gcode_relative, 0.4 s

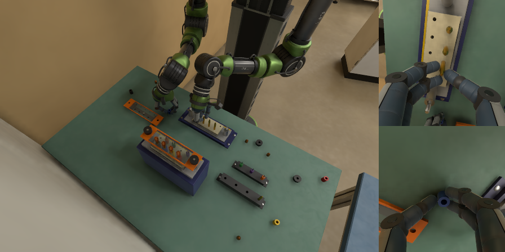R 433 -144 21, -6 8 -99, -63 77 10, 12, tips 0 -16 145, 12 14 147, -12 13 147. L 413 27 79, -9 7 -99, 99 6 -8, 3, tips 0 12 144, 12 -11 146, -12 -5 145. Base. Camera 825 255 763, -43 -31 -85, -56 83 -2

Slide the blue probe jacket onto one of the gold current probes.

T1 G91 G1 X0.0 Y0.0 Z0.0 A0.0 B0.0 C0.0 S0.0
T1 M100 (thumb) 0.0 0.9 -0.7
T1 M100 (index) 0.0 -1.9 -0.7
T1 M100 (middle) 0.0 -1.7 -0.6
T2 G91 G1 X25.2 Y50.9 Z35.8 A0.0 B0.0 C5.2 S13.1
T2 M100 (thumb) 0.0 1.5 0.8
T2 M100 (index) 0.0 -1.8 0.7
T2 M100 (middle) 0.0 -6.6 1.1
